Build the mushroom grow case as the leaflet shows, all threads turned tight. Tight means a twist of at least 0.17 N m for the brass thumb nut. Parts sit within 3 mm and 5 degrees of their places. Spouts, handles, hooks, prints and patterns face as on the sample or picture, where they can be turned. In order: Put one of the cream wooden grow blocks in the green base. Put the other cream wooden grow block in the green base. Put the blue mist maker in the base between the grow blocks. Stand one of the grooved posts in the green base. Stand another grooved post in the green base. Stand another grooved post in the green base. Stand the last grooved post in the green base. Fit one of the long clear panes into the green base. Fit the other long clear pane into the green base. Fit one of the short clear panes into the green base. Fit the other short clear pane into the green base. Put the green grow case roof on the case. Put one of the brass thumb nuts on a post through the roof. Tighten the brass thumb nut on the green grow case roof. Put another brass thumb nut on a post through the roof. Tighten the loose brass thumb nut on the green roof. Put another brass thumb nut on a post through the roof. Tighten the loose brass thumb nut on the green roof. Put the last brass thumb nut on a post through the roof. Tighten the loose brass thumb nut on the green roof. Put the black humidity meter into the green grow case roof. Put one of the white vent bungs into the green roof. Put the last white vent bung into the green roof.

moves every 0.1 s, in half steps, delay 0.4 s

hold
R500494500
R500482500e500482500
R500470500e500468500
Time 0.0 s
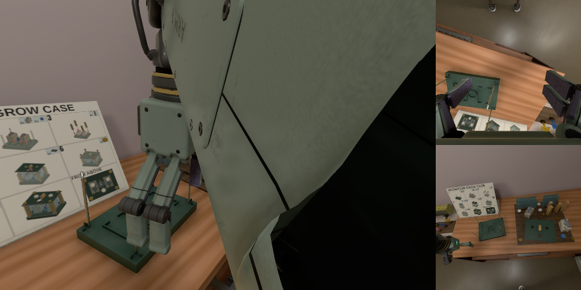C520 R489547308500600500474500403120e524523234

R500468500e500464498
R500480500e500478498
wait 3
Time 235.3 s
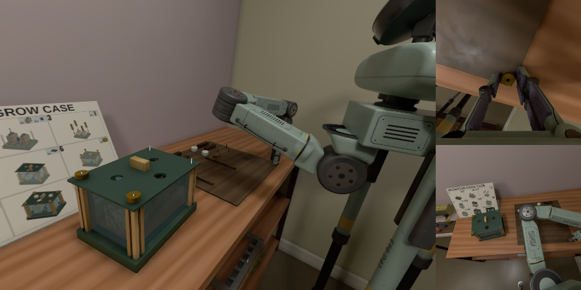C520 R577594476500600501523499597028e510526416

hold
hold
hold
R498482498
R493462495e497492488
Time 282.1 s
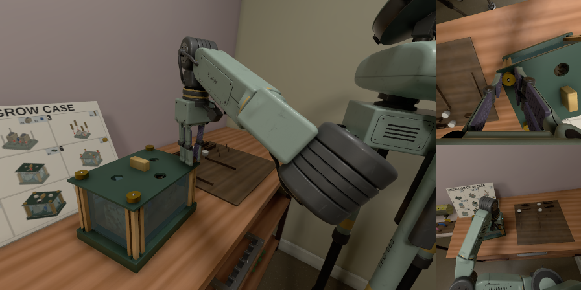C520 R486556375500600500430500429022e536527307

R500500500500390498500e519466504
R498500500500390500500e515478503
R500500500500390500500e504496499
R500500498500388500500e502498500
R498500500500388500500e502498500
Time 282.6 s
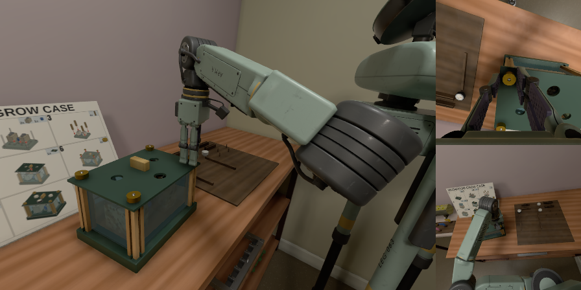C520 R487556376500600500482500402031e540519307

R500500500500388500500e498506498
R500500500500388500500e500500500
R500502498500388500500e502498500
R500500498500390500500e500500500
R500500500500388500500e500502500
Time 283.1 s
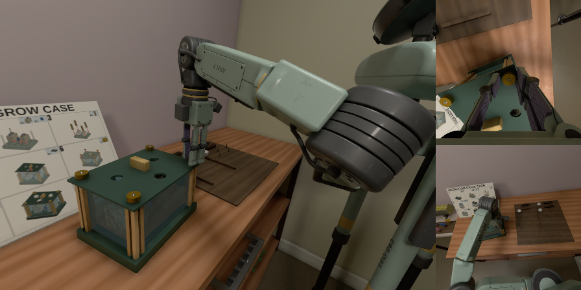C520 R486556376500600500576500435031e542516308

R500500500500388500500e498502500
R500500500500390498500e498502500
R500500500500386498500e500500500
R500500500500388500500e500502498
R502500500500388500500e500504498
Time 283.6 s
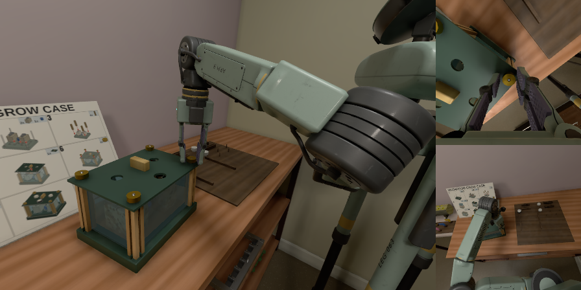C520 R486556375500600500591500541031e542517308

R502500500500388500500e504494501
R500500500500388500500e502498500
R500498500500390500500e496506499
R500500500500390498500e500500500
R500500500500388498500e500500500
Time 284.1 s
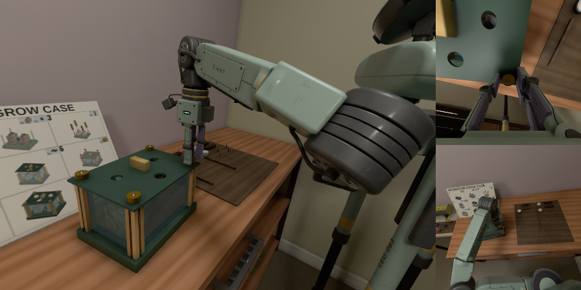C520 R486556375500600501520499598031e542517307

R500500500500388500500e498506498
R500500502500390500500e502498500
R500500502500392500500e498500500
R500500500500402500500e500496502
R500500500500420498485e502494502
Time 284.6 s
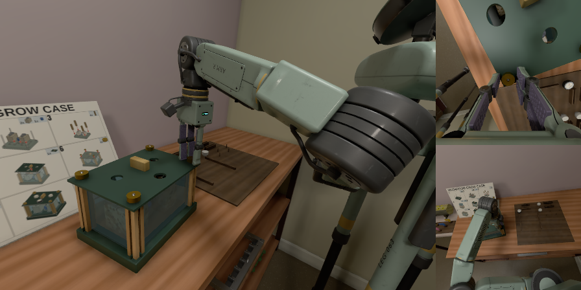C520 R486556375501600501425500566031e542517307

R500500500500448498500
R500500500500474500500
R500500500500498500500
R502500500500520500500
R502500500500552500500
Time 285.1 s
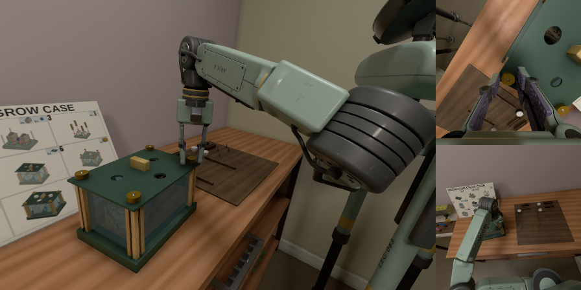C520 R486556375500600501402500479031e542516308

R502500500500580500500e476542495
R500500498500596500504
R500500498500600500500e489518498
R500500498500604502500e504496499
R500500498500606502500e502502498
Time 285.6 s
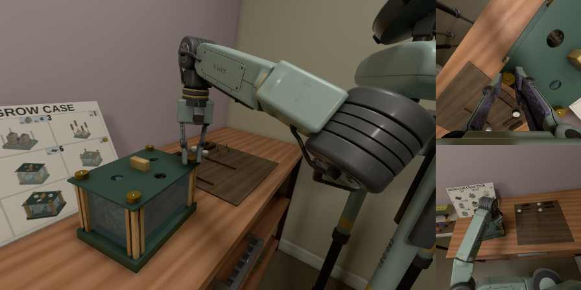C520 R486556376500600501401500486023e541517307

R498500498500604502500e504496499
R498500498500604502500
R498500498500604502500e500502500
R498500498502604500500e502498500
R496500499502604502500e502498500
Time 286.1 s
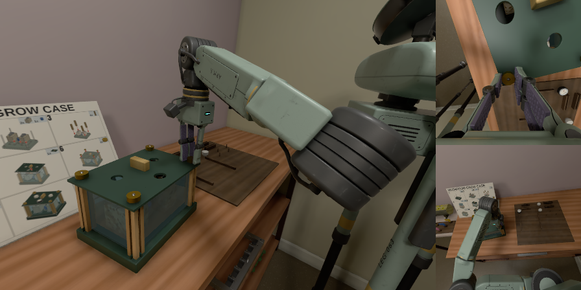C520 R487556375501600500438500578023e539522307

R496500501500602502500e504496499
R496500501500604502500e500500500
R496500501502606502500e502496500
R496500501502606502500e498506498
R497500503500604502500e498502500
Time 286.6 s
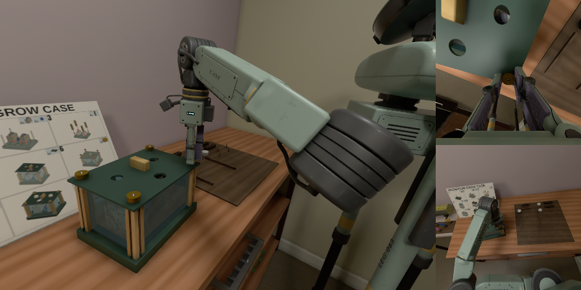C520 R487556375501600500529500596023e538523307

R497500503500604502500e498502500
R498500502502602502500e502498500
R498500502502604502500e502496502
R498500502500606502500e498500502
R499500504500604500500e500494502
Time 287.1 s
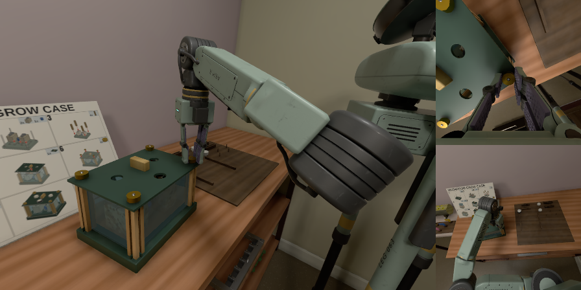C520 R486556375501600500593499538023e538523307

R499500504502604500500e496504501
R501500504502606502500e500502500
R501500504502604502500e500502500
R500500502500606502500e500498500
R500500502500606500500e502496500
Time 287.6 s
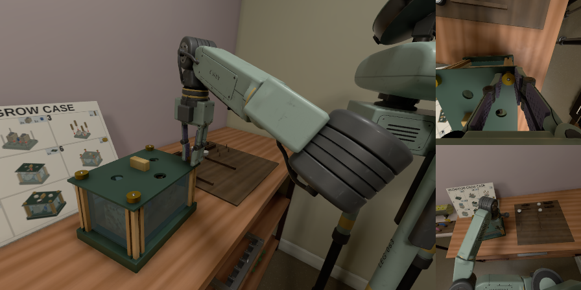C520 R486556375501600500584500446023e538522307

R500500502502606500500e500502500
R500500502502606500500
R502500502502604500500e492514500
R502500502502598500500e496508499
R502500502502562502500
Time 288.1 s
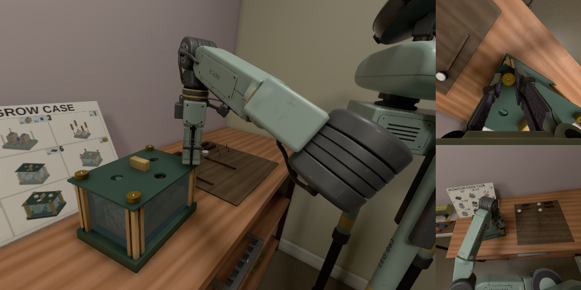C520 R486556375500600500492500400023e538523307

R500500500500524500500
hold
hold
R500500500500494500510
R500500500500482500508
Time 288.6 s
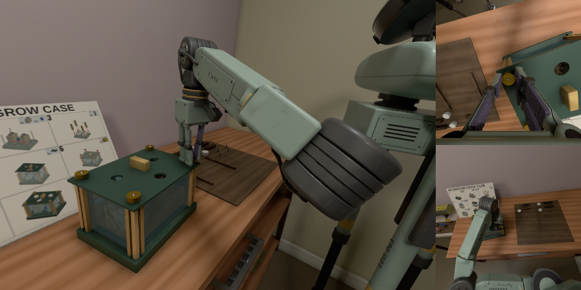C520 R486556376500600500427500432023e536526307

R500500500500448500500
R500500500500414500500e525460501
R500500502500398500500
R500498500500394500500
R498500500500394500500e513480501
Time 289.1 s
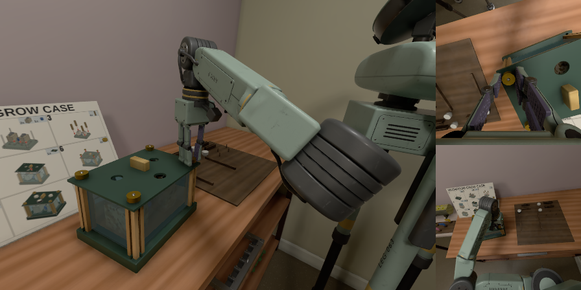C520 R486556376500600500429500429030e536526307

R500500500502396500500e502502498
R500500500502394500500e502500500
R500500498500396500500e500502500
R500500498500394500500e500498502
R498500500500396500500e500500500
